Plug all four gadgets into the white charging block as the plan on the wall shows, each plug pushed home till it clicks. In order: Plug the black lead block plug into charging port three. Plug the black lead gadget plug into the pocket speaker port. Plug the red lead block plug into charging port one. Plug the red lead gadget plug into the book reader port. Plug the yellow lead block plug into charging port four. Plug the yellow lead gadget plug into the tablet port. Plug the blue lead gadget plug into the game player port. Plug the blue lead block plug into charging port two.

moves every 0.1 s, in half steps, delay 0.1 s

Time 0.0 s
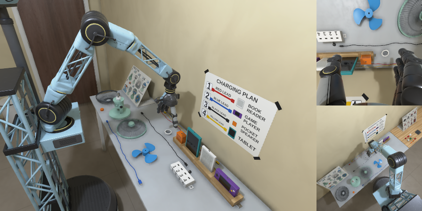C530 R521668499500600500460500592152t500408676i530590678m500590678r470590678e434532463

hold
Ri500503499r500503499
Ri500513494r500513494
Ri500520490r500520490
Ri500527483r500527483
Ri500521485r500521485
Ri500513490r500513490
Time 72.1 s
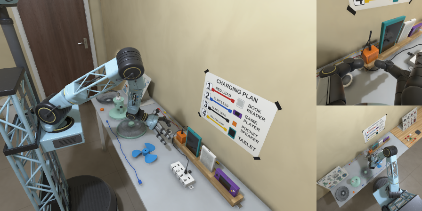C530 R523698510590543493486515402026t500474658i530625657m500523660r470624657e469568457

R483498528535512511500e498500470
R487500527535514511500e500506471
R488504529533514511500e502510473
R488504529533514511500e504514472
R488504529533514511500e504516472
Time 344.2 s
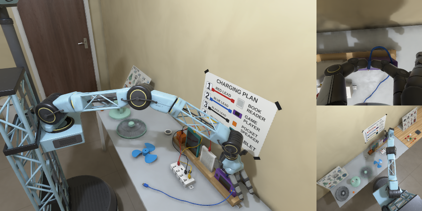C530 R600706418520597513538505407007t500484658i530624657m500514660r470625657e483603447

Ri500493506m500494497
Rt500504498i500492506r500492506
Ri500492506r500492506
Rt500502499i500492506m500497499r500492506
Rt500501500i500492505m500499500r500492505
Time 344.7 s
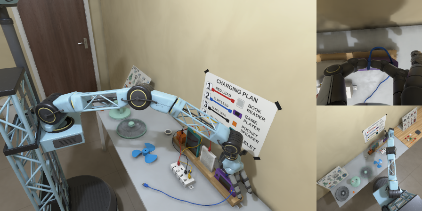C530 R600707418520597513538505407004t500484657i530613666m500512659r470614666e483603447

Rm500498500r500495503
Rt500504498m500493497
R500500500t500508496i500498502m500487494r500497502
R500498500t500512493i500495503m500481489r500494503
R500494500t500509495i500492505m500487493r500492504
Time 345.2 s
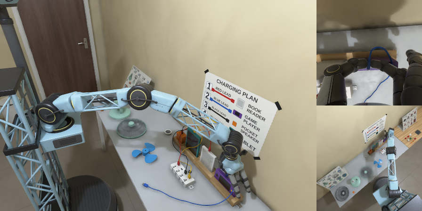C530 R600707418520597513538505407003t500485657i530606671m500511659r470606671e483603447

R498490500t500507496m500491495r500492504
R496486499i500495502r500493504
R493484497
R493486495
R495490497500500502500i500497501m500490495
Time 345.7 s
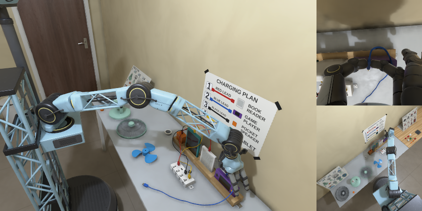C530 R599704417520597513538505407003t500485657i530597675m500511659r470596676e482600447

hold
hold
hold
R500500500
hold
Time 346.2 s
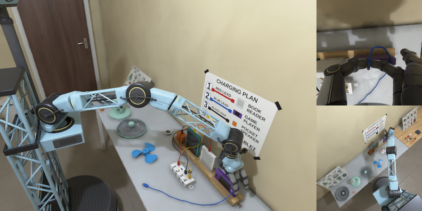C530 R598703417519597513538505407003t500485657i530595676m500511659r470595677e482600447

hold
hold
R489486494502496491500
R479472486506492480500
R466460476511488473500m500489494
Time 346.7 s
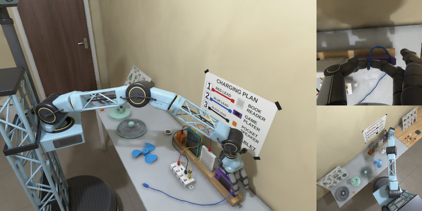C530 R597702416523596515540505408003t500485657i530595676m500511659r470595677e479592445

R463464471515484472500t500509495m500486492
R464470465517482472500t500511494m500484490
R465474458517480472500t500512493m500481489
R467480458517480472500t500514492m500479487
R469484460517480472500t500515491m500477485e453490406
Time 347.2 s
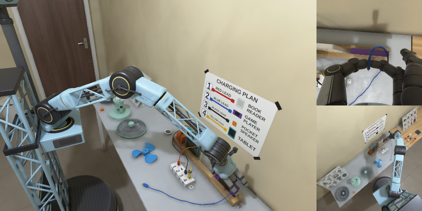C530 R588693408543585532555504416002t500485657i530595676m500511659r470595677e465576423

R474484465515484474500
R480486472512488479500t500516490m500476484
R485492479509492486500
R491494486506494491500
R494496493
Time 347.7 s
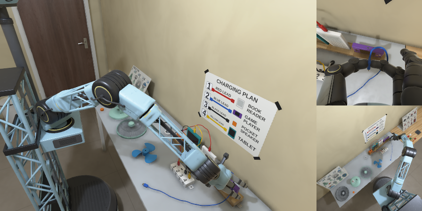C530 R583690400553572545565500424002t500486657i530595676m500511658r470595677e458576408

R498498498502498498500t500514492m500477486r500499500
Rt500511494i500497502m500482490r500497501
Rt500508496i500495502m500487494r500496501
Rt500507497i500497501m500488495
R500500502i500500499m500488494r500501500
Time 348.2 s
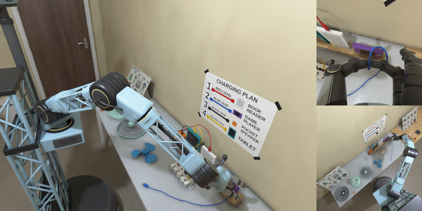C530 R582689399553571547566500425002t500486657i530591678m500511659r470591678e457577407

R501500504t500507496i500503499
B500500498
R501498504 B500500497
R501500504 B500500496
R502500510500498500500i500501500r500501499 B500500495
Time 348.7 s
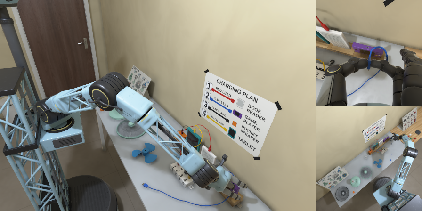C530 R582689399554571546565500424003t500485658i530594677m500511660r470593677e457577407

R503500512 B500500493
R503498516500498500500 B500500492
R504498519500498500500 B500500492
R506500525500498500500 B500500491
R507500529500496500500 B500500490
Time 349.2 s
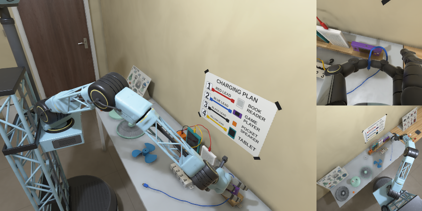C530 R582689397554571546565500424003t500485658i530595677m500511660r470594676e456576405

R507500529500496500500 B500500488
R508500531500496500500 B500500487
R509500535500496500500 B500500487
R511498540500494500500 B500500486
R511498545500494500500 B500500485
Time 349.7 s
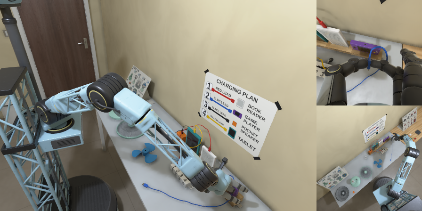C530 R581690395554571545564500423003t500485658i530595677m500511660r470594676e456576403

R511500545500494500500 B500500484
R513500546500494500500 B500500483
R514500548500494500500 B500500482
R516498552500494500500 B500500482
R516498556500494500500 B500500481
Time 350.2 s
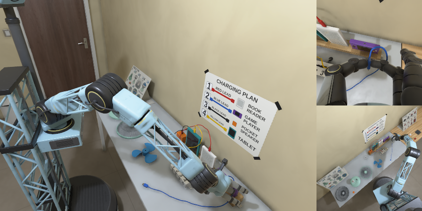C530 R580690393555571545564500423003t500485658i530595677m500511660r470594676e455576401

R516500560500492500500 B500500480
R517500560500492500500 B500500480
R517500562500492500500 B500500479
R517498566500492500500 B500500478
R519498566500492500500 B500500478
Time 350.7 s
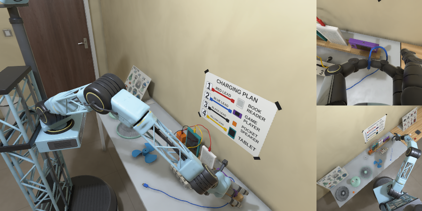C530 R580690392555571545563500422003t500485658i530595677m500511660r470594676e454575399

R519500569500492500500 B500500478
R519500571500492500500 B500500477
R520500571500492500500 B500500476
R522500572500490500500 B500500476
R523500574500490500500 B500500476
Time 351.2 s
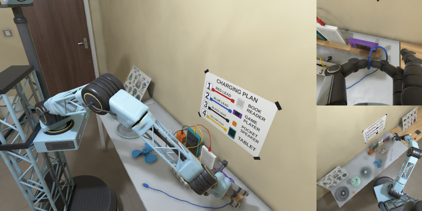C530 R580689390555571544562500422003t500485658i530595677m500511660r470594676e454575397

R522500578502490499500 B500500475
R520498576500490500500e520498533 B500500475
R522500576500490500500e521496537 B500500475
R524498580500490500500 B500500475
R523500579500490500500 B500500475
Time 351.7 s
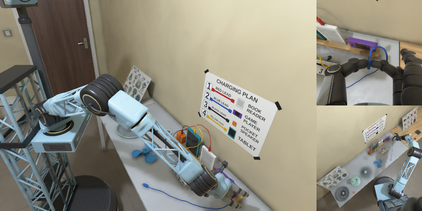C530 R580690390555571544562500422003t500485658i530595677m500511660r470594676e453575395

R521500578500490500500 B500500475
R522500581500490500500 B500500474
R524498580500490500500 B500500474
R523498579500490500500 B500500475
R524500582500490500500 B500500476
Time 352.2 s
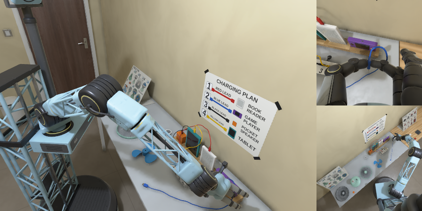C530 R579689389555571544562500422003t500485658i530595677m500511660r470594676e453574393

R524500583500490500500 B500500475
R523500579500490500500 B500500475
R522500576500490500500 B500500476
R523498578500490500500 B500500477
R523500579500490500500 B500500477
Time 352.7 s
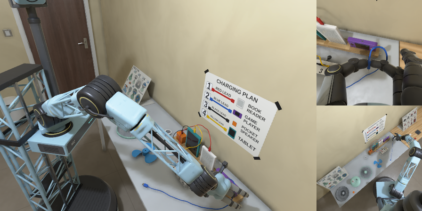C530 R580690390555571544562500422003t500485658i530595677m500511660r470594676e452574391

R521500576500490500500 B500500477
R520500573500492500500 B500500477
R521498572501492499500 B500500478
R521498571501492498500 B500500478
R520500569500490500500e523500532 B500500479
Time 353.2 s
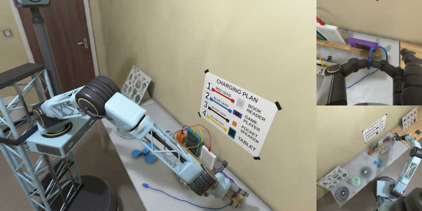C530 R580689390556570544562500422003t500485658i530595677m500511660r470594676e451574389

R520500568500490500500 B500500480
R521498570500492500500 B500500481
R517500563500492500500 B500500481
R517498562500492500500 B500500481
R517500559500494500500 B500500482
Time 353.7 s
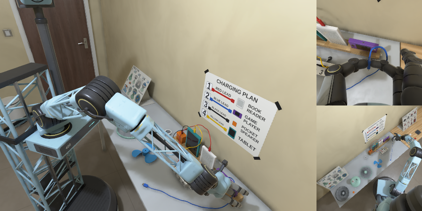C530 R580690391555570545563500422003t500485658i530595677m500511660r470594676e451574389

R518498559500494500500 B500500484
R517500557500492500500 B500500485
R516500556500492500500 B500500485
R514500549500494500500 B500500486
R512498545500494500500 B500500487
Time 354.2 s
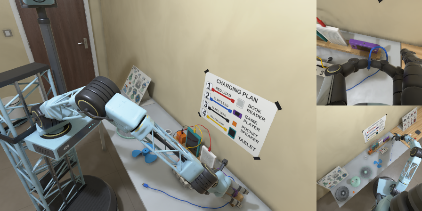C530 R581690393555570545563500423003t500485658i530595677m500511660r470594676e452575389

R512500545500494500500 B500500488
R512500542500494500500 B500500489
R510500538 B500500490
R510498535500496500500 B500500491
R509498533500496500500 B500500493
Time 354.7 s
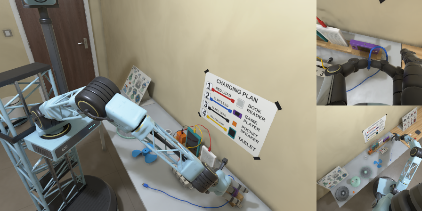C530 R581690394555571545564500423003t500485658i530595677m500511660r470594676e452575389

R509500530500496500500 B500500494
R506500526 B500500494
R506500519500498500500 B500500495
R505500516500498500500 B500500496
R505500516500498500500
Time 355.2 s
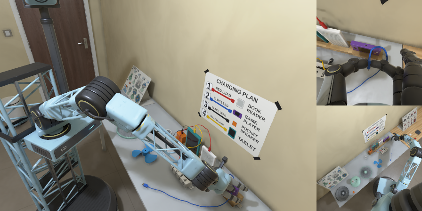C530 R581689396554571546564500423003t500485658i530595677m500511660r470594676e452575389

R502498513500498500500
R501498514500498500500 B500500500
R501500514500498500500
R501500512 B501500499
R498500508 B502500499
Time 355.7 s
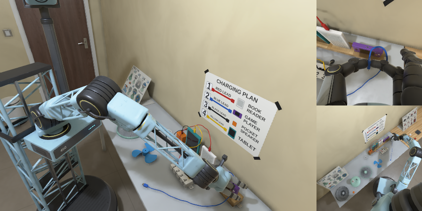C530 R582689399554571546565500424003t500485658i530595677m500511660r470594676e453575390

R495500504 B503500498
R494500508 B504500498
R493500510500498500500 B505500498
R492500511 B505500497
R492498512 B506500497
